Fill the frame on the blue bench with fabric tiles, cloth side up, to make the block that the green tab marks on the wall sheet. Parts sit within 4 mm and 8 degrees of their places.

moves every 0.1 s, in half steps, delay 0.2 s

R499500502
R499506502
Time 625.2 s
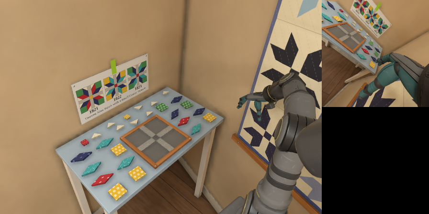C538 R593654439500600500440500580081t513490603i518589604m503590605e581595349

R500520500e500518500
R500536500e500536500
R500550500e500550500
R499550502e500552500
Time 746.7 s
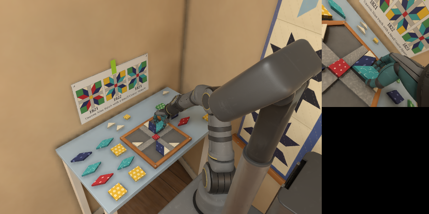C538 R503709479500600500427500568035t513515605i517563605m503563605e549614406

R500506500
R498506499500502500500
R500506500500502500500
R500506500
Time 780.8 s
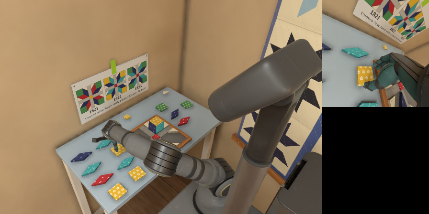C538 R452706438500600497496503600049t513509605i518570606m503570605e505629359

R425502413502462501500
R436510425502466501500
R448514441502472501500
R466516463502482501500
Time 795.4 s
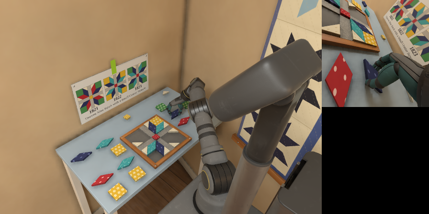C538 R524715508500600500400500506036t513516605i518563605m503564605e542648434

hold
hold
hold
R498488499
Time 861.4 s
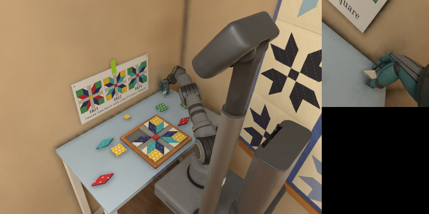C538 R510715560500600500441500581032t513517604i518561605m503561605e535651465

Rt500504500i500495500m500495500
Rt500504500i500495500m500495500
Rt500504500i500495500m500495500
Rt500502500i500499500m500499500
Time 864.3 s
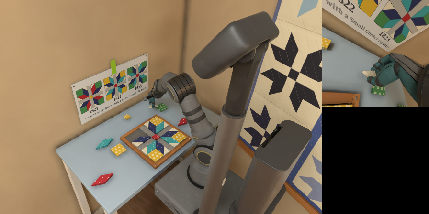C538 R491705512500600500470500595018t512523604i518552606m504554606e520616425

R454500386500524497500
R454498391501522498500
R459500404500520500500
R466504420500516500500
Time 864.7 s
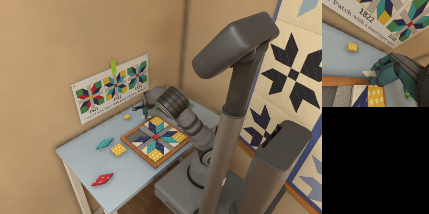C538 R483706491500600499483501599018t512523604i518552606m504554606e511618403

R478508446500512500500
R487510470
R493508486t502509498i500495498m500496498
hold
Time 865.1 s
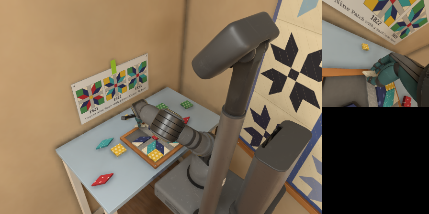C538 R476706475500600500494500600018t512523604i518552606m504554606e508624385

hold
hold
hold
hold
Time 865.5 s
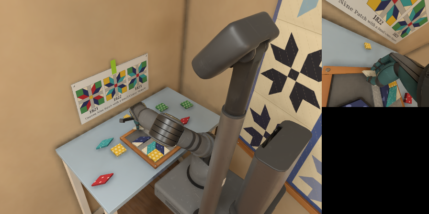C538 R475707473500600500495500600017t514523604i518552605m503553605e507626383

hold
R502502501
R503504500500498500500
R503508500500496500500t499509498m500497499
R501508498
R502508501
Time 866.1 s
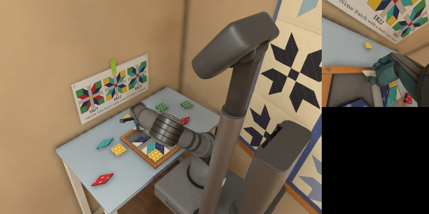C538 R475708473500600500494500600017t514523605i518552605m503553605e507625383

R502506501
R500506503
R502508501
hold
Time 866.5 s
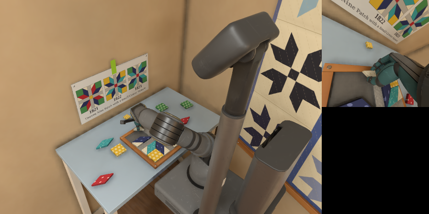C538 R475709473500600500493500600017t513523604i518552605m503553605e507625384

R502506501
R500506503
R500506503
Rt500505499i500498499m500498499
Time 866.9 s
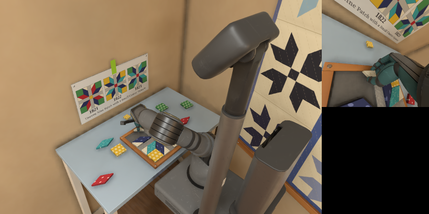C538 R475710473500600500493500600017t513523604i518552605m503553605e507625384

Rt501500500i500499500m500499500
Rt500499500i500501500m500501500
Rt500498500i500502500m500502500
Rt500498500i500503500m500503500
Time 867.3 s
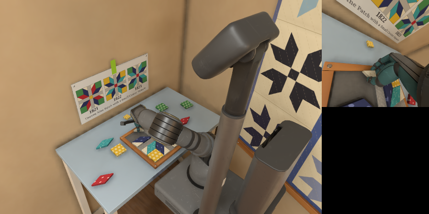C538 R475711473500600500493500600019t513522605i518553605m503554605e507626385

R500500500t500497500i500503500m500503500
Rt500497500i500505500m500505500
Rt500498500
hold
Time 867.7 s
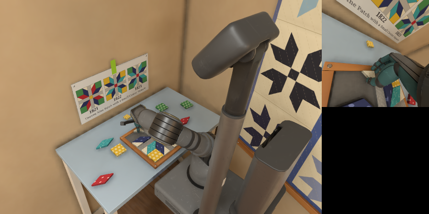C538 R475711473500600500493500600025t513519605i518556605m503557605e507626385

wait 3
R500490503
R497480500t500498500i499503500m501502500
R479470490500494500500t500493500i499508500m501507500
R459468475498488499500t500490500i500510500m500510500
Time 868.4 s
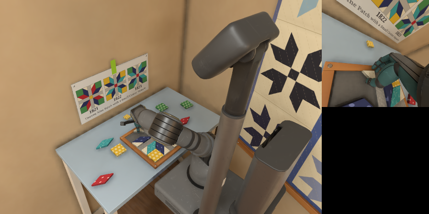C538 R475711473500600500493500600029t513518605i518560605m503560605e507626384

R431474461500482500500i500508500
R413486448500476500500
R401496443500472500500
R400500442500472500500
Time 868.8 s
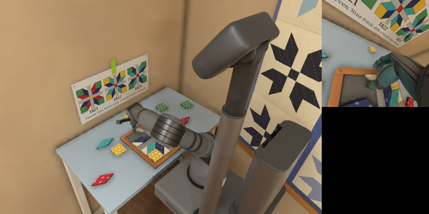C538 R469706469500600500487500599047t513510605i518569605m503569605e508625382

R401502443500472500500
R407504446499474502500
R420508455499478502500e483522496
R438514465499482502500
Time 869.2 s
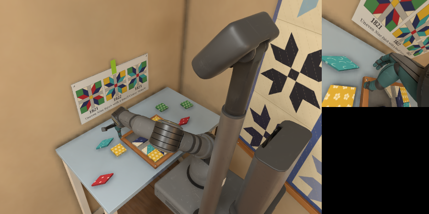C538 R451705459501600500470500596050t513508605i518570605m503571605e507628379

R460518476
R479516487499494502500
R491510498
hold
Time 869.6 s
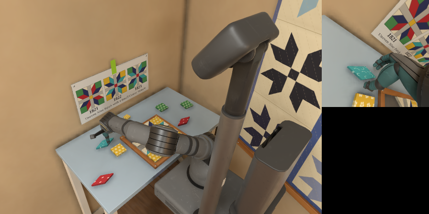C538 R438708452501600500459500591050t513508605i518570605m503571605e504632378

hold
R502500501
hold
hold
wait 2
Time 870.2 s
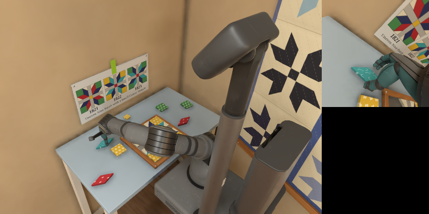C538 R437709451500600499459501591050t513508605i518570605m503571605e503633379

R503498503
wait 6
R496510505500502500500
R492522506500506500500t500502500i500498500m500498500
R492528506t500505500i500497500
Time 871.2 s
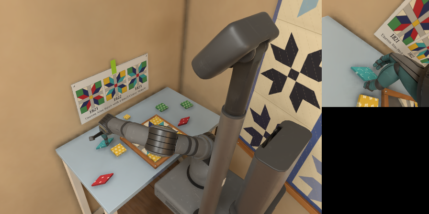C538 R437709451500600499459501591050t513508605i518570605m503571605e503632379

R495526506t500502500i500498500m500498500
R499518504t500504500i500498500m500498500
Rt500499500i501500500m500499500
Rt500499500i501500500
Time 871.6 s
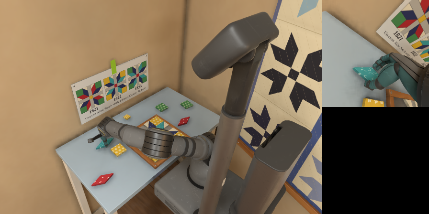C538 R436714452500600499461501592045t513511605i518568605m503569605e501636379

Rt500502500i500497500m500497500
Rt500508500i499492500m500491500
Rt500512500i499488500m500488500
Rt500502500i500498500m500499500
Rt500506499i500498499m500500499
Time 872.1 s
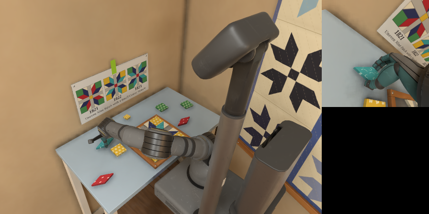C538 R436714452500600500461501592039t513513605i518565605m503565606e500636379

Rt501509498i500498499
hold
Rt500509498i500493499m500495499
hold
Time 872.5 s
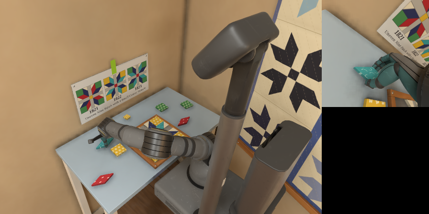C538 R436714452500600499461501592036t513515605i518563605m503564606e500636379

Rt500508499
hold
hold
R502488501
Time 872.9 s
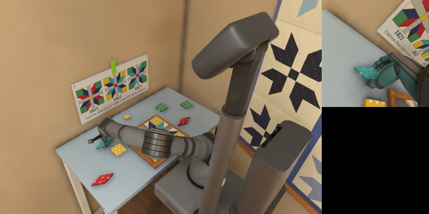C538 R436714452500600500461501592035t513515604i518563605m503563605e500636379

R503474503500502500500
R512456505500508500500
R525448508500518500500
R541458514500530500500
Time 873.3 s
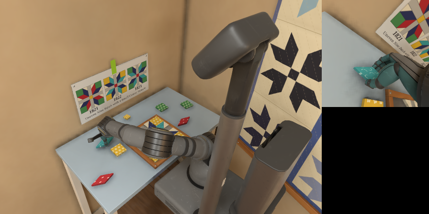C538 R436712452500600500462500592035t513515605i518562605m503563605e501635379

R554476518500538500500
R560492520501542498500
R562498520500544500500
R561500518500544500500
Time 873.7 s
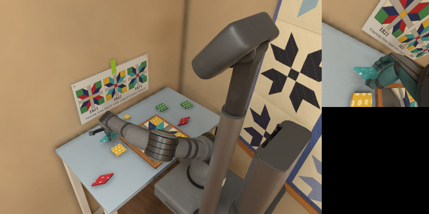C538 R444705454500600500479500598035t513515605i518562605m503563605e503635376

R561498521500544500500
R561498521501544498500
R561500521501544498500
R562500520500544500500e491524492
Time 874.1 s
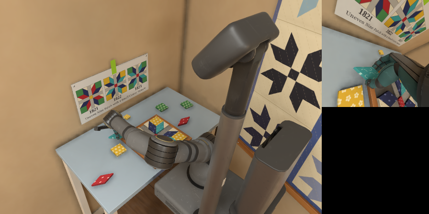C538 R454705457499600500507500600035t513515605i518562605m503563605e503638372

R562500520500542500500
R560500520498542499500
R561500521500544497500
R560500520498544499500
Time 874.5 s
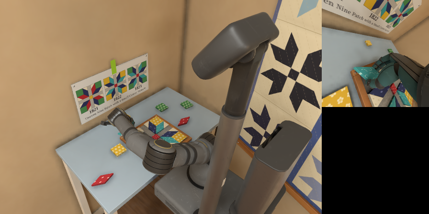C538 R466705461499600500533500594035t513515605i518562605m503563605e502642371

R558500519500542500500
R551502518500536500500
R542506515500530500500
R529510509500520500500
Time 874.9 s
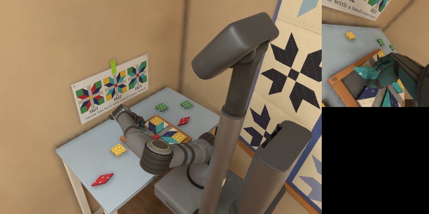C538 R476705464500600500557500582035t513515605i518562605m503563605e500644372

R519512506498512499500
R510510504
R505504504501502498500
hold
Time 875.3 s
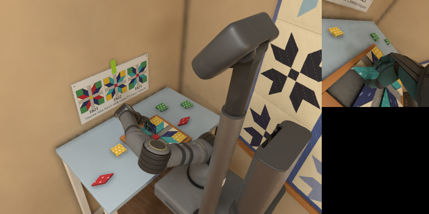C538 R481707465500600500567500575035t513515605i518562605m503563605e498645374

R500500503500500500500
hold
hold
hold
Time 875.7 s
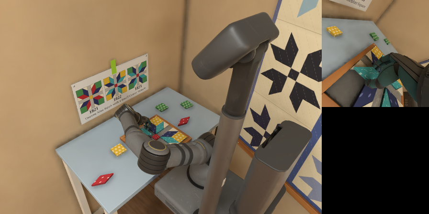C538 R481707465500600500567500574035t513515605i518562605m503563605e498646374

R500498500
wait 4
R500502503500502500500
R500506503500504500500
R500508503
R500508503
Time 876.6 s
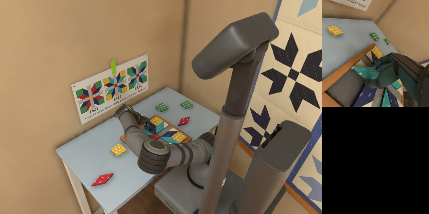C538 R481707465500600500567500574035t513515605i518562605m503563605e498646374

R500508503
R502508501500502500500
R500508500500504500500
R500506500
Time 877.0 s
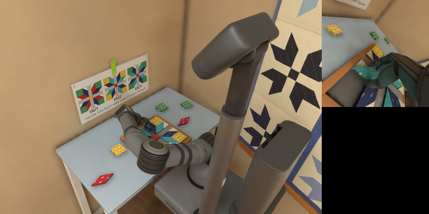C538 R481709465500600500568500573035t513515605i518562605m503563605e497647374

R499506502499504502500
R499506502
hold
R500504500t501507499i500496499m501498499
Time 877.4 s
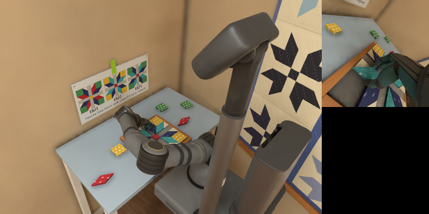C538 R481710465500600500570500572035t513515605i518562605m503563605e497647375

R502502501t500502500i500499500m500499500
Rt500499500i500501500m500501500
Rt500499500i500501500
Rt500498500i500502500m500502500
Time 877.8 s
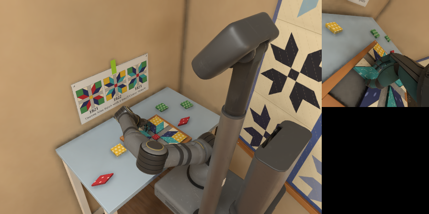C538 R481711465500600500570500571036t513515605i518563605m503563605e496648375

Rt500498500i500503500m500503500
Rt500496500i500504500m500504500
Rt500497500
Rt500499500
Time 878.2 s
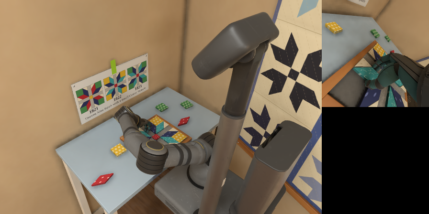C538 R481711465500600500570500571041t513512605i518566605m503566606e496648375

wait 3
R502490501
R497478497t500498500i500503500m500503500
R480468483500502500500t500492500i500508500m500508500
R459468462t500489500i500510500m500510500
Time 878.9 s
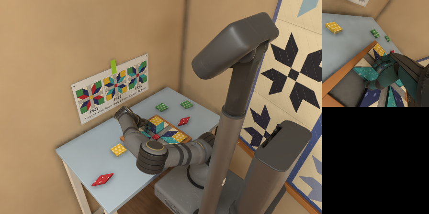C538 R481711465500600500570500571045t513510605i518568605m503568606e496647375

R435478441500504500500e507514477
R421488426
R414498420500504500500
R415502421
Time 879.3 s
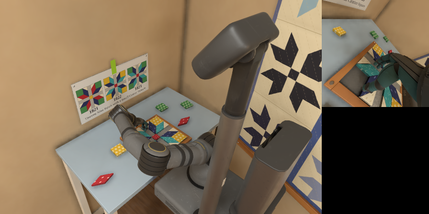C538 R474706459500600500571500570064t512501605i518577605m503577606e498647372

R424508432500504500500
R439514445
R462518464
R480518480
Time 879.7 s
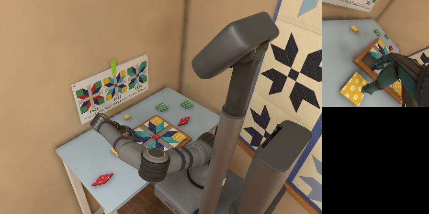C538 R459706445500600501573499569067t512499605i518578605m503578606e498651370

R492512493
R497506500
hold
hold
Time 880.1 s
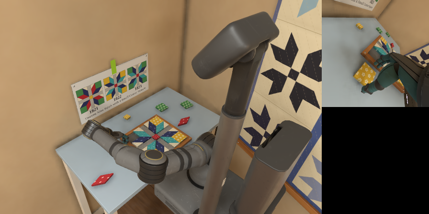C538 R454709440500600501573499568067t512499605i518578605m503578606e497653370

hold
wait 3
R502510507
R501520511498502499500t500502500i500498500m500498500
R501528511m500499500
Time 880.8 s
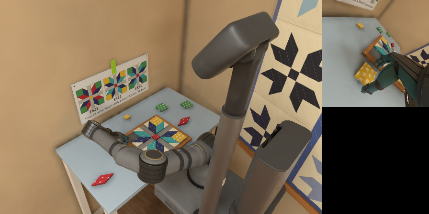C538 R454709440500600501573500568067t512499605i518578605m503578606e497653371

R501526508t500507501i500495501m500498500
R502518504t500499500i499500500m501500500
Rt500503500i500498500m500498500
Rt500498499i500501499m500500499
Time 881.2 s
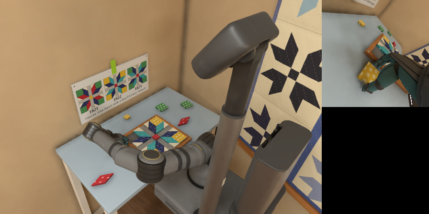C538 R454714442501600500574500568061t513503605i518575606m503577606e495655372

Rt500501500m500499500
Rt500506500i500496500m500496500
Rt500504500i500495500m500495500
Rt500508500i500490500m500490500
Rt500499500i500499500m500496500
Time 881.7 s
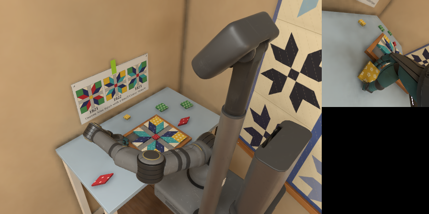C538 R454714442501600500574500568056t513505605i518573605m503574605e495655372

Rt500504500i500499500m500501500
Rt500509500i500497500m500501500
hold
Ri500495500m500497500
